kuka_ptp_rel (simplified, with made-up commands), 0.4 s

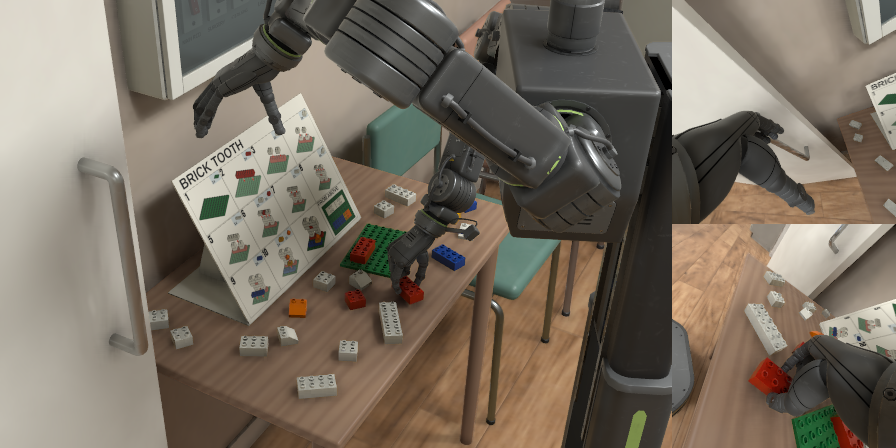R joints 3 73 -76 112 -38 -21 87, 239 -270 26, 0 0 -100, 82 58 0, 17, tips 13 18 104, 13 59 105, 6 37 57, -8 34 51, -18 34 46. L joints 138 28 -116 117 90 -68 86, 471 52 517, 0 0 -100, -100 0 0, 81, tips 13 10 103, 18 -89 104, 3 -90 105, -11 -90 102, -24 -88 86. Torso joints 812. Base. Camera 248 1093 1058, 8 -83 -55, -100 -10 0

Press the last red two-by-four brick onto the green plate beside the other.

R: PTP_REL {A1 -3.43, A2 8.31, A3 6.08, A4 2.32, A5 1.32, A6 -5.15, A7 16.83}
R: GRIP(1.8)
